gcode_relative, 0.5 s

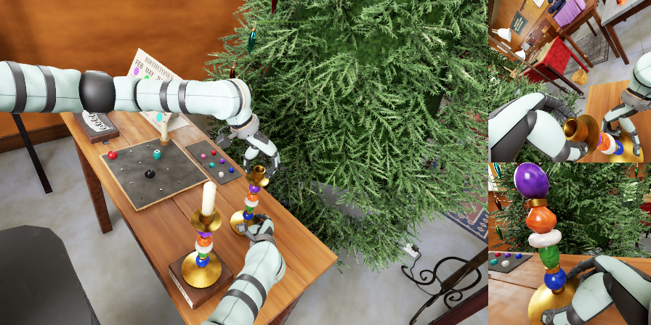R 579 -11 17, 1 80 -60, 100 0 2, 39, tips 19 3 104, 17 73 106, 5 37 61. L 576 1 212, -1 1 -100, -76 64 1, 35, tips 12 -15 104, 20 -63 105, 5 -63 105. Base. Camera 172 -323 662, 56 52 -64, 76 -63 15

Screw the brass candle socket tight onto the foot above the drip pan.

T1 G91 G1 X-0.1 Y-0.4 Z0.0 A0.0 B0.0 C0.0 S35.3
T2 G91 G1 X-1.4 Y-0.5 Z0.0 A-0.1 B-0.2 C53.4 S25.4
T2 M100 (thumb) -0.2 -5.0 0.0
T2 M100 (index) 0.0 5.1 0.0
T2 M100 (middle) 0.0 5.1 0.0
